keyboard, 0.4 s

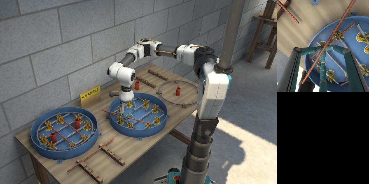R -38 979 1127, -1 100 0, 39 0 92, 0, tips 0 -3 199, 4 4 199, -4 4 199. Base. Camera 1073, 2 57 82, 100 -4 0

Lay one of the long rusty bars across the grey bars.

> d34 f13 w62 e14 z14
